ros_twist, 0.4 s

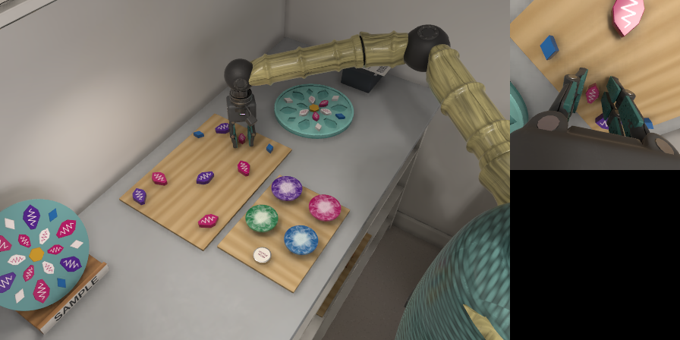R 858 -211 836, -1 0 -100, 65 76 -1, 36. Base. Camera 142 542 1823, 45 -51 -74, -75 -66 0

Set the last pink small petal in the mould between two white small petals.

twist: {linear: {x: 0.001, y: -0.001, z: -0.001}, angular: {x: 0.00, y: 0.00, z: 0.00}}
gripper: {position: 0.000}
cmd_vel: {linear: {x: 0.000, y: 0.000}, angular: {z: 0.000}}
